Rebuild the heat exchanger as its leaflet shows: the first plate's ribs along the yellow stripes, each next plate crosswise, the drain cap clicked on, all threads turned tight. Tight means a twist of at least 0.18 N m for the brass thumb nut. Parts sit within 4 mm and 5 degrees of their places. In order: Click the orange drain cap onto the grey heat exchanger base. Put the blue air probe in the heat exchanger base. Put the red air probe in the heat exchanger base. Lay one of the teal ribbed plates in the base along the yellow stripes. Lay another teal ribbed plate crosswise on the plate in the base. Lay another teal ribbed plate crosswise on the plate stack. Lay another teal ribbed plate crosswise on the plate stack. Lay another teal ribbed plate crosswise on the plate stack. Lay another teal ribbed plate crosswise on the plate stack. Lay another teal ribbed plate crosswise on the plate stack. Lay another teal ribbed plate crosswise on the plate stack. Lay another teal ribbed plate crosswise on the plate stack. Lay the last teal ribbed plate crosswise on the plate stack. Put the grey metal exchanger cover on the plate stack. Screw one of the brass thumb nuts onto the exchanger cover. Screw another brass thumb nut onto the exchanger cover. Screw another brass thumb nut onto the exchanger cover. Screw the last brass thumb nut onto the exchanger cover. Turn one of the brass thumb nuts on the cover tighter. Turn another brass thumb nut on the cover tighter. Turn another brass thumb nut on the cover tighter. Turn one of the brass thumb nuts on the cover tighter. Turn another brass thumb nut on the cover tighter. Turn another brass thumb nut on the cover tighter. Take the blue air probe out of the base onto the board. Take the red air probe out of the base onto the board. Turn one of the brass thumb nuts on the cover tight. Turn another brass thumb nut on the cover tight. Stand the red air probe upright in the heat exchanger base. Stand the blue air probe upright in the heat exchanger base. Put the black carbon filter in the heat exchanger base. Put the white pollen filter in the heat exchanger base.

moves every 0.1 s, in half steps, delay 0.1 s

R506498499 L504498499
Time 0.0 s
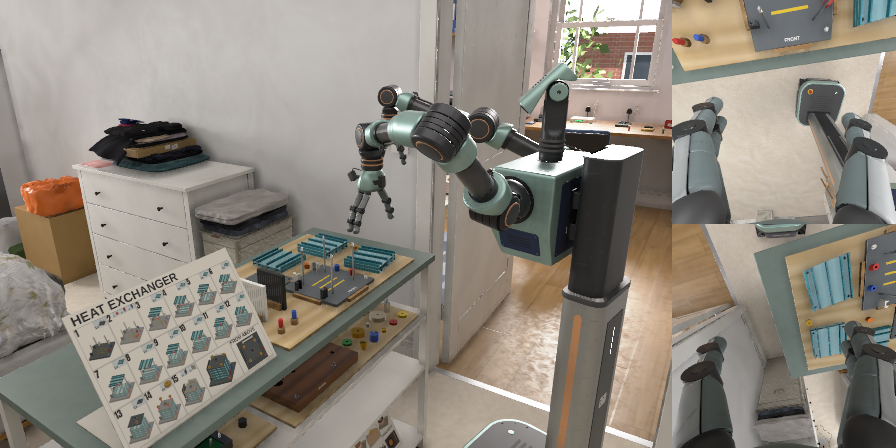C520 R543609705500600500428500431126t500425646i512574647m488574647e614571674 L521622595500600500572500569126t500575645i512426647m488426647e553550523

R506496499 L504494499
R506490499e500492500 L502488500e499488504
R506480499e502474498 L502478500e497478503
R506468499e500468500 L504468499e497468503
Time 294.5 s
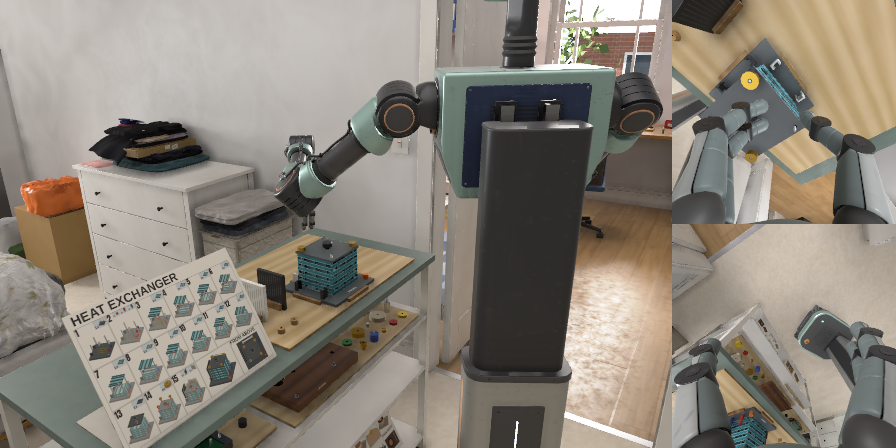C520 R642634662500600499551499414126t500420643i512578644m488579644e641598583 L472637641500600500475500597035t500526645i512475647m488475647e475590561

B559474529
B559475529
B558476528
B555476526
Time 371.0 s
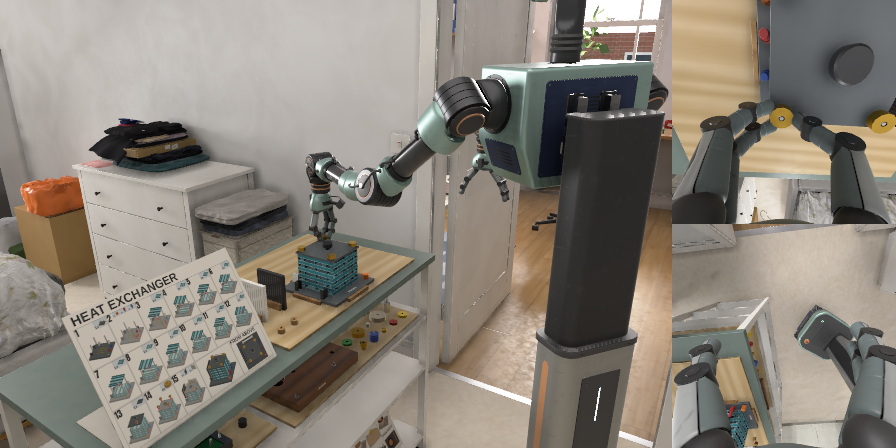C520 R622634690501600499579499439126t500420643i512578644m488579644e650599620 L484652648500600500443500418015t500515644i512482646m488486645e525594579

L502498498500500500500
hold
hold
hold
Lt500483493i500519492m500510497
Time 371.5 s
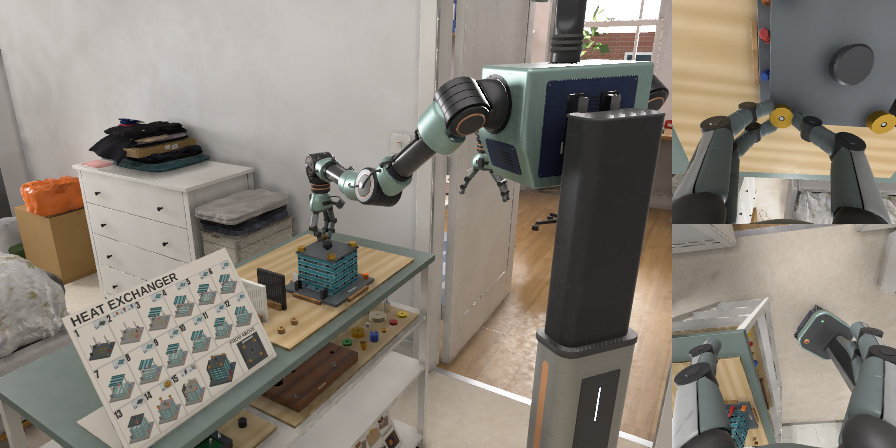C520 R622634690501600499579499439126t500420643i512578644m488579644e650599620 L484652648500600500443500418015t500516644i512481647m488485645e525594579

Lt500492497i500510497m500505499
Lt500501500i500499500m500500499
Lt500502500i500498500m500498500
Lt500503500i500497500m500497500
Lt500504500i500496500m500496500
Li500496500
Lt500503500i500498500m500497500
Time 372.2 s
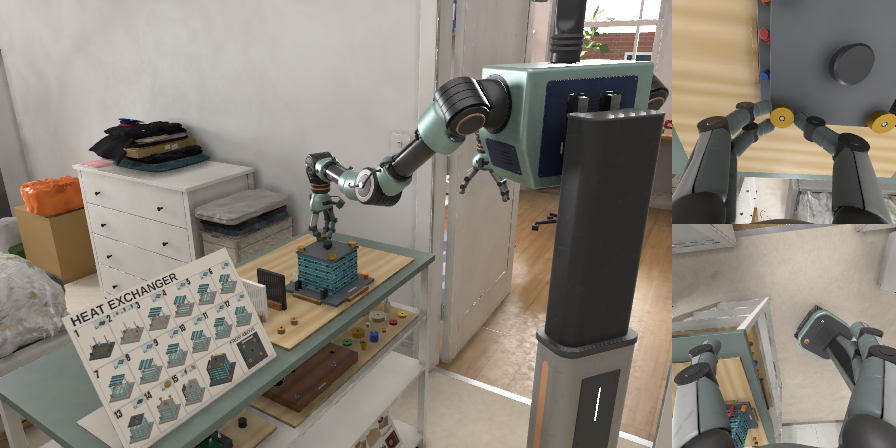C520 R622634690501600499579499439126t500420643i512578644m488579644e650599620 L484652648500600500443500418022t500519644i512478647m488482645e525594579

hold
L505494497
L507488495500502500500t500502501
L505486495500474500500m500499500
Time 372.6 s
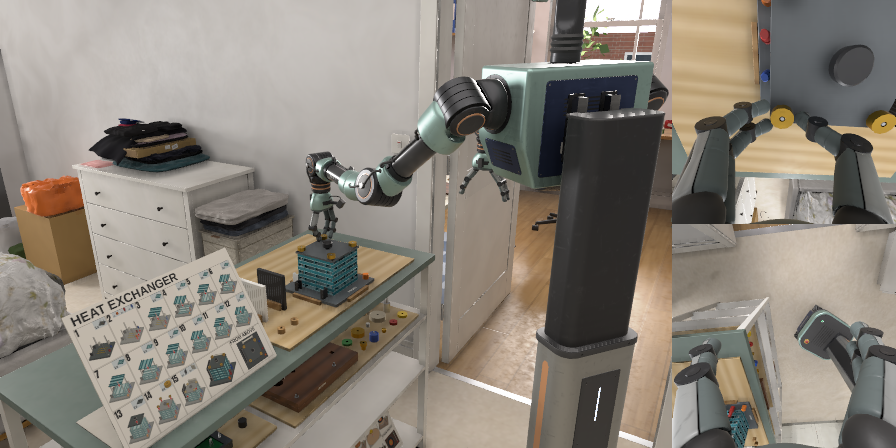C520 R622634690501600499579499439126t500420643i512578644m488579644e650599620 L485652648500600500443500418026t500521644i512477647m488480645e525594579

L503492497500430500500t500502501m500498501
L504496499500402500500t500502501i500499500m500497501
L504496499500392500500t500502501
L505496497500392500500
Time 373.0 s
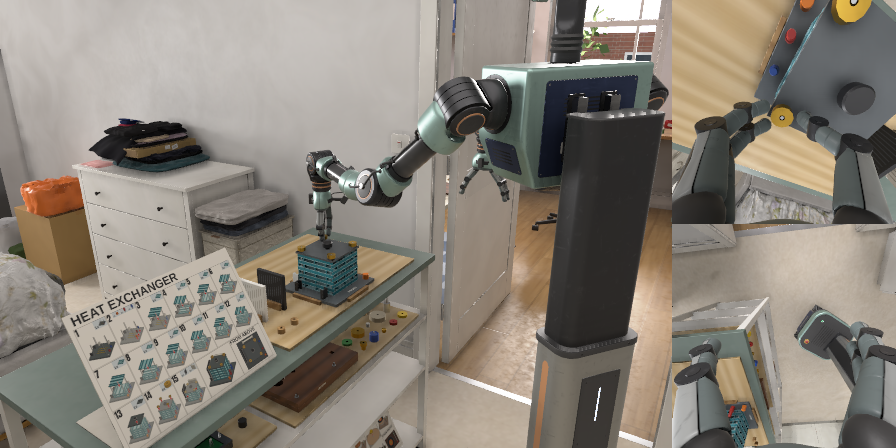C520 R622634690501600499579499439126t500420643i512578644m488579644e650599620 L485651648500600500493500400029t500523645i512476647m488478646e525594578

L505498497500394500500
L504498499500392500500t500501500
L504498501500392500500
L502498500500390500500
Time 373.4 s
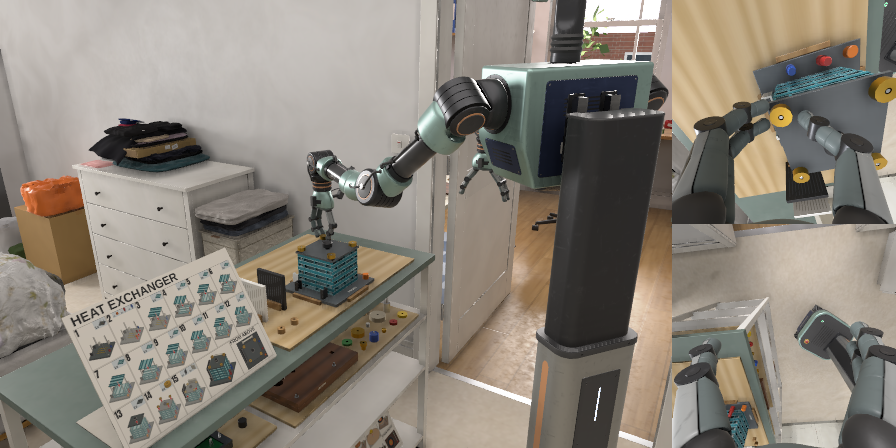C520 R622634690501600499579499439126t500420643i512578644m488579644e650599620 L485651648500600500567500426031t500525645i512476647m488477646e525594578

L502500498500392500500
L502504498500420500500
L505510497500462502500
L505508497
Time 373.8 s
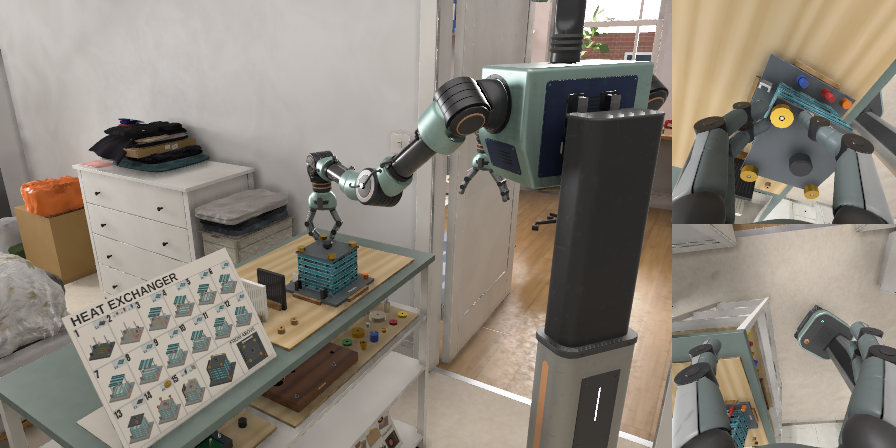C520 R622634690501600499579499439126t500420643i512578644m488579644e650599620 L485652648500600500598500483031t500525645i512476647m488477646e525594579

hold
Lm500499501
hold
Lt500501501i500501500
Lt500492501i500509500m500508501
Lt500489500i500512500m500511500
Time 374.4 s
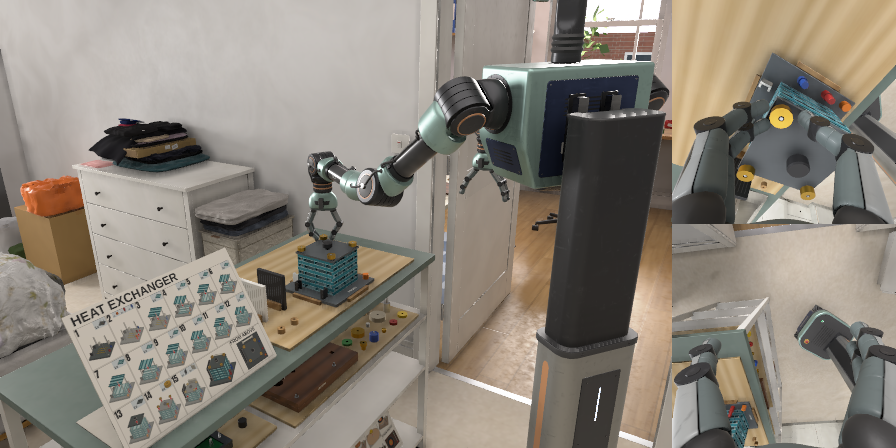C520 R622634690501600499579499439126t500420643i512578644m488579644e650599620 L485652648500600500599500484031t500524645i512476647m488477646e525594579

Lt500491497i500507498m500508498
Lt500483493i500513495m500514495
Lt500479489i500517492m500517492
Li500516494m500516494
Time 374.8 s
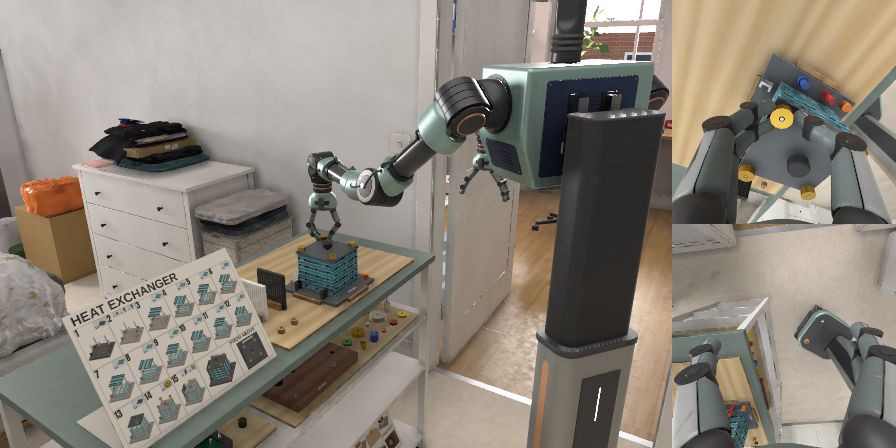C520 R622634690501600499579499439126t500420643i512578644m488579644e650599620 L485652648499600500599501484017t500517645i512483646m488483646e525594579

L503504497500530498500t500479491i500516494m500517494
L503502497500572498500t500480491
L503502497500600500500m500516494
L503504497500610500500
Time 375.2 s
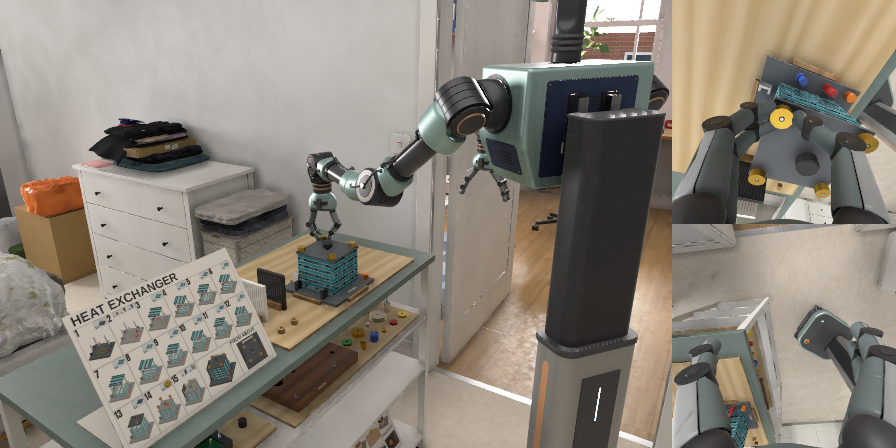C520 R622634690501600499579499439126t500420643i512578644m488579644e650599620 L485652648500600500592500461016t500516644i512483646m488484646e525594579

L503504497500612500500i500518493m500514495
L504502499500612500500i500521491m500511496
L508504500498614500500
L508504500498612500500i500526489m500509496
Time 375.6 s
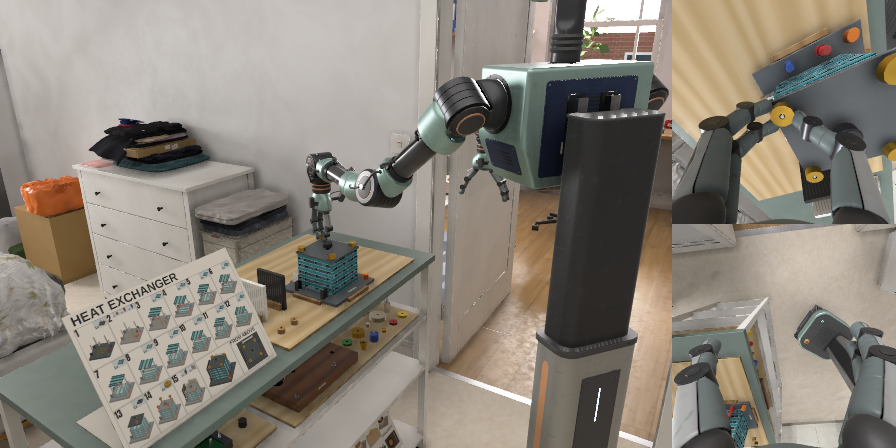C520 R622634690501600499579499439126t500420643i512578644m488579644e650599620 L484652648499600501536501407016t500516644i512478647m488488645e525594578

L506502499498594498500i500523491m500511496
L507502497498566498500
L509502498500546500500
L509502498500540500500
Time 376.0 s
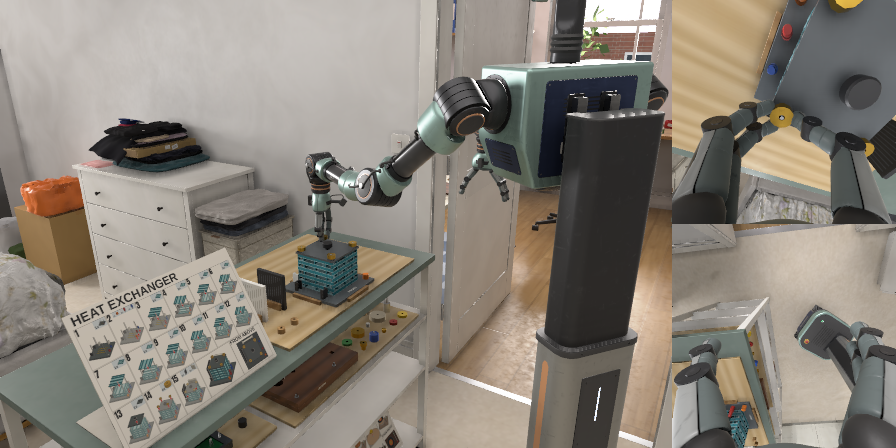C520 R622634690501600499579499439126t500420643i512578644m488579644e650599620 L484652648500600500473500404014t500515644i512482646m488487645e525594579

L509502498500540500500
L509502498498538500500
L509502496498528498500
hold
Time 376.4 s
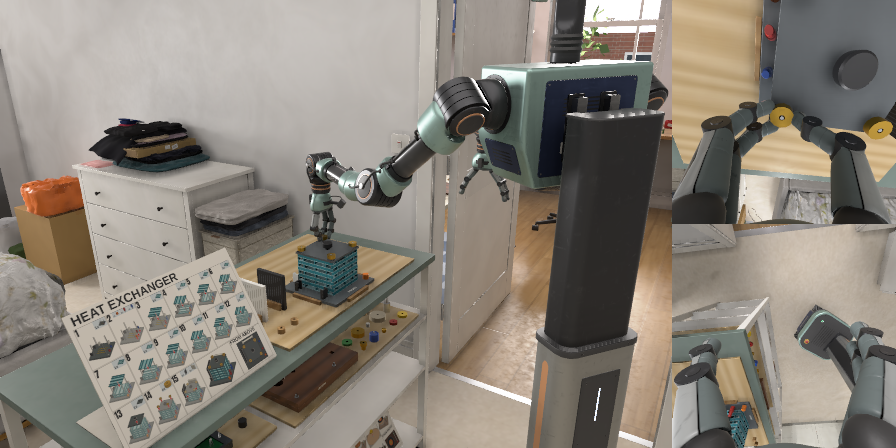C520 R622634690501600499579499439126t500420643i512578644m488579644e650599620 L484652648499600500447500415014t500516644i512482647m488487645e525594579

L509502496500506500500
hold
L505496497500500500500
hold
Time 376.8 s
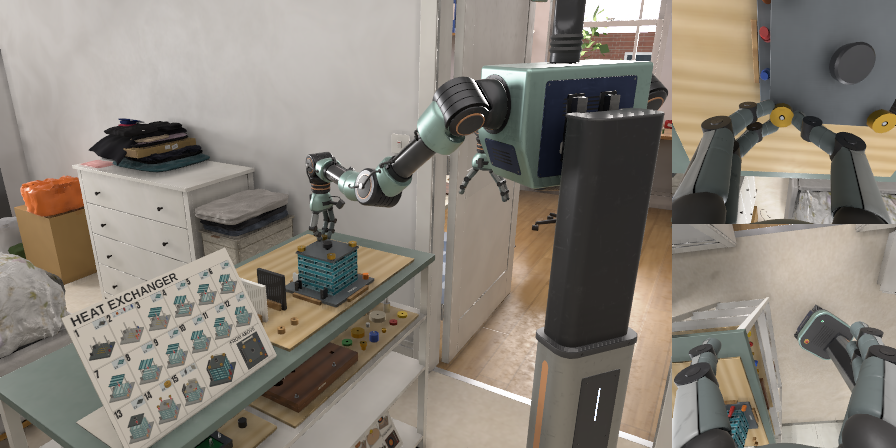C520 R622634690501600499579499439126t500420643i512578644m488579644e650599620 L484652648499600501443500418014t500516644i512482647m488487645e525594579

hold
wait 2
L505496497500500500500
hold
hold
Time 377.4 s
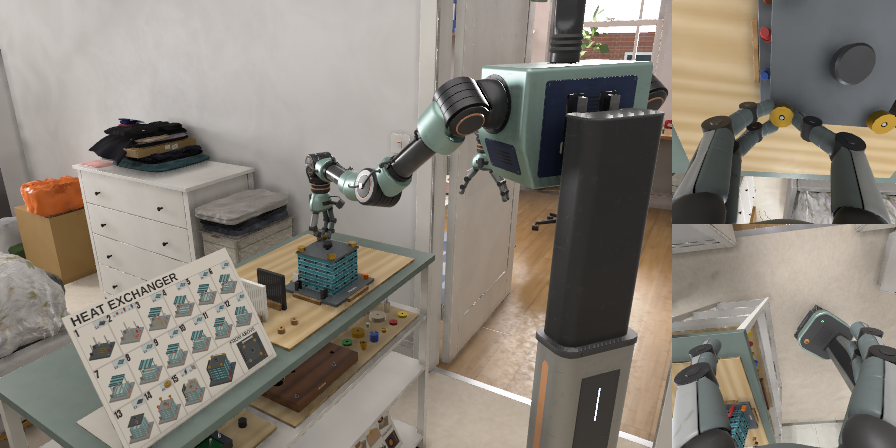C520 R622634690501600499579499439126t500420643i512578644m488579644e650599620 L484652648500600501444500417014t500516644i512482647m488487645e525594579

hold
Lt500488495i500514494m500507497
Lt500497499i500504499m500502500
Lt500501500i500499500m500499500
Lt500502500i500497500m500498500
Lt500503500i500496500m500496500
Lt500505500i500495500m500493500
Lt500506501i500497500m500491501
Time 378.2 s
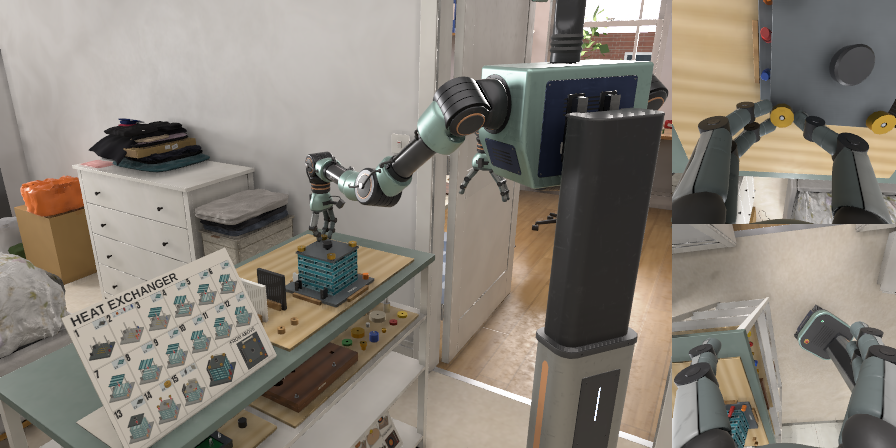C520 R622634690501600499579499439126t500420643i512578644m488579644e650599620 L484652648500600501444500417021t500519644i512478647m488484646e525594579

hold
hold
L500498498t500502501m500499500
L502496498t500502501
L505492497500502500500t500503501
